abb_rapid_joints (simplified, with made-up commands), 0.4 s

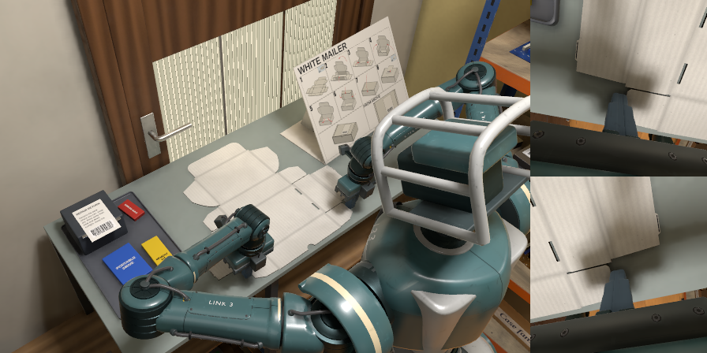R joints 110 46 -126 128 -98 64 -99, 368 -180 13, 11 -1 -99, -2 -100 1, 0. L joints 95 49 -107 127 78 -77 79, 366 173 13, 10 1 -99, 0 -100 -1, 0. Torso joints 393. Base. Camera -204 578 1059, 54 -44 -72, -62 -78 1
T_ROB_R: MoveAbsJ [110.4,45.7,-125.7,127.5,-97.9,64.4,-98.6], v10, fine, tool0;
T_ROB_R: g_MoveTo 0.0;
T_ROB_L: MoveAbsJ [94.5,49.5,-107.4,127.4,77.8,-76.5,79.2], v10, fine, tool0;
T_ROB_L: g_MoveTo 0.0;
Set_torso [392.7];
Set_base [0.0,0.0,0.0];

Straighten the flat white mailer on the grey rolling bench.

T_ROB_R: MoveAbsJ [109.4,50.9,-124.2,128.3,-98.4,66.1,-102.4], v60, fine, tool0;
T_ROB_R: g_MoveTo 0.4;
T_ROB_L: MoveAbsJ [94.4,49.6,-107.1,127.6,77.3,-75.6,78.8], v20, fine, tool0;
Set_torso [393.7];
Set_base [-0.1,-0.1,0.0];
